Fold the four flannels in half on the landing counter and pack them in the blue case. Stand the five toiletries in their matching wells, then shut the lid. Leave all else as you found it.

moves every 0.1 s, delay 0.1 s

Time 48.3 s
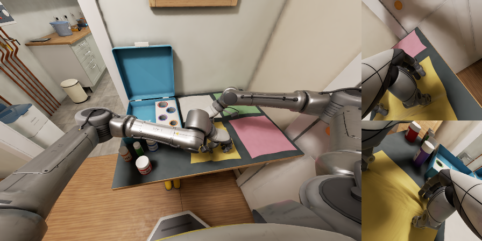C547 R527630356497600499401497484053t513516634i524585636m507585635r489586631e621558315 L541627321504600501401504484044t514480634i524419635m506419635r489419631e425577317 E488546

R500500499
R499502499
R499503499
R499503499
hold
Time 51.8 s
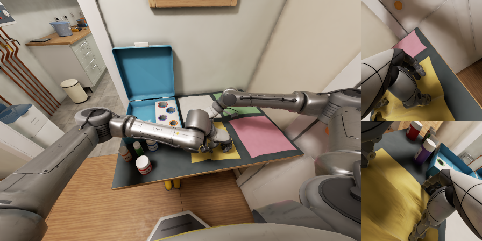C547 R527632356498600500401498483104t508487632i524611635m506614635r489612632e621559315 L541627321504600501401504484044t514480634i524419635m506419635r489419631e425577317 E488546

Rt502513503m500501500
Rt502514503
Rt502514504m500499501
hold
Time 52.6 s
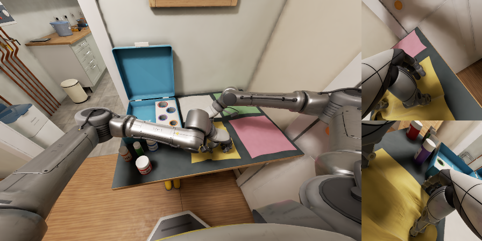C547 R527631356499600500401499483098t510498635i524611635m506613636r489612632e621559315 L541627321504600501401504483044t514480634i524419635m506419635r489419631e425577317 E488546

R499486499500500497500t500497499
R500487499501500496500t499490498
R502491500501501496500t499490498
R505495502501500495500t499493498
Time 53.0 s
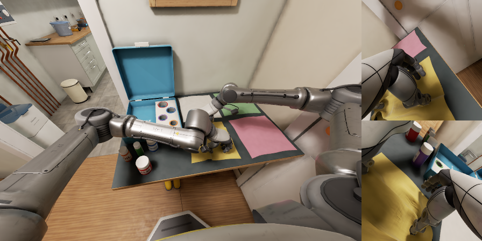C547 R527627356502600500401502483098t510498635i524611635m506612636r489612632e621556316 L541627321504600501401504484044t514480634i524419635m506419635r489419631e425577317 E488546

R507499502501500494500
R508500503501500494500
R507502502501500495500
R504506500
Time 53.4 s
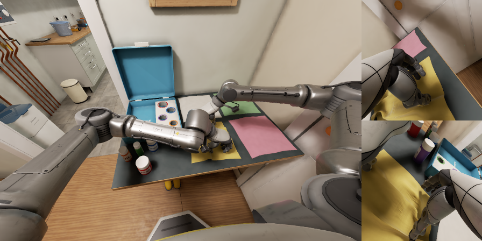C547 R531626357511599501402511484104t509491633i524611635m506612636r489612632e620554316 L541627321504600501401504484044t514480634i524419635m506419635r489419631e425577317 E488546

R501508499500500499500
R500507499
R499505499
hold
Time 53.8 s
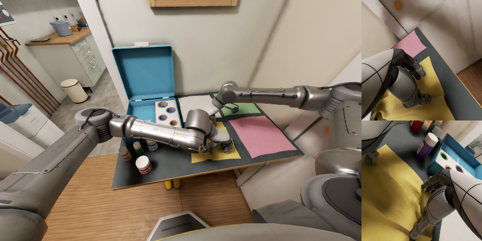C547 R532629358513599501402513484104t509491633i524611635m506612636r489612632e620555316 L541627321504600501401504484044t514480634i524419635m506419635r489419631e425577317 E488546

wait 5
R500501499
hold
hold
hold
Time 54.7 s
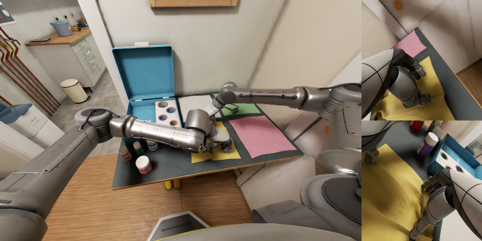C547 R532629358512599502402512484104t509491633i524611635m507612635r489612632e620556317 L541627321504600501401504484044t514480634i524419635m506419635r489419631e425577317 E488546

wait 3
R498501499
R496502498
R494502498
R494501498
R493502498
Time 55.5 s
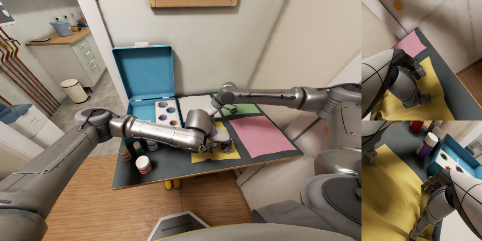C547 R530630358512599502402512484102t509491633i524611635m507607636r489612632e619556317 L541627321504600501401504484044t514480634i524419635m506419635r489419631e425577317 E488546

R492502497m499507499
R492502497m499511499
R493501498m500513499
R493501498m500515499
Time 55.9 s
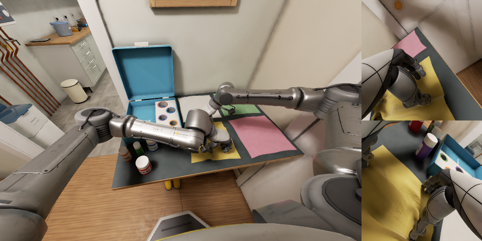C547 R528630357512599502402512484100t509491633i524611635m506604635r489612632e618557318 L541627321504600501401504484044t514480634i524419635m506419635r489419631e425577317 E488546

R492502497m500514499
R492502497m500514499
R492502497m500515499
R492502497m500516498
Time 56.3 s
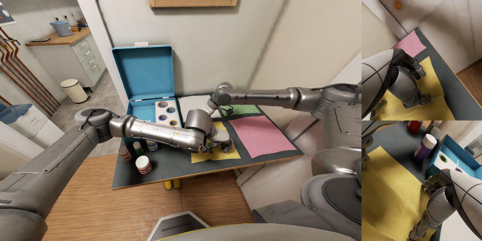C547 R526630357512599502402512484102t509491633i524611635m506608635r489612632e617557319 L541627321504600501401504484044t514480634i524419635m506419635r489419631e425577317 E488546

R492502497 L499499499
R493502497m501515498
hold
hold
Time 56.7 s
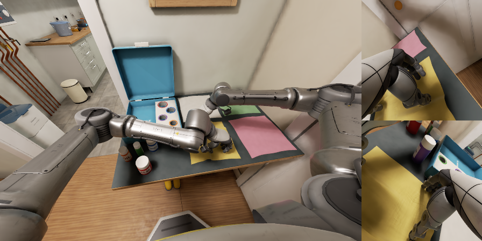C547 R523630357512599502402512484104t509491633i524611635m506613635r489612632e616558320 L541627321504600501401504484044t514480634i524419635m506419635r489419631e425577317 E488546

hold
R499499499500500500500
R499497499m501510499
R499494498500499499500m500503499
R502489498500499500500m500492501
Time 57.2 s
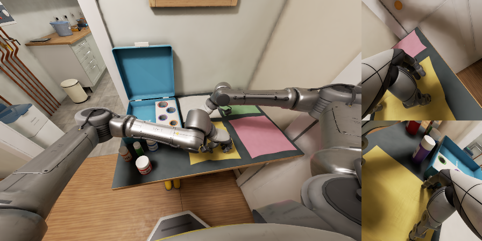C547 R524629357511599502402511484104t509491633i524611635m507623634r489612632e616558320 L541627321504600501401504484044t514480634i524419635m506419635r489419631e425577317 E488546

R505487499500499501500m500489501
R509490500499500503500
R512495501499500504500
R517498502499500505500
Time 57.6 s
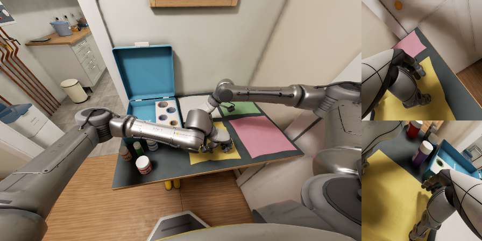C547 R526625357509600501402509483104t509491633i524611635m507613635r489612632e618555318 L541627321504600501401504484044t514480634i524419635m506419635r489419631e426577317 E488546

R521499503499500505500
R523500503499500505500
R522500503499500505500
R517501502499500504500
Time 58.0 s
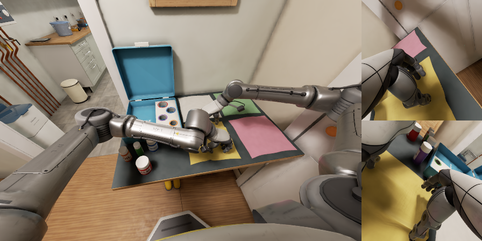C547 R534625358501600500401501483104t509491633i524611635m507612635r489612632e624555312 L541627321504600501401504484044t514480634i524419635m506419635r489419631e425577317 E488546

R513503501500500503500
R507507501500500502500
R504511500
R502511499
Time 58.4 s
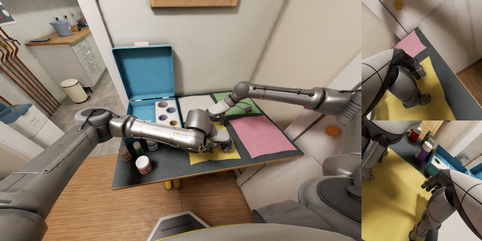C547 R540627359495600499402495483104t509491633i524611635m507612635r489612632e627555308 L541627321504600501401504484044t514480634i524419635m506419635r489419631e425577317 E488546

R500508499500500500500
R499504499
hold
hold
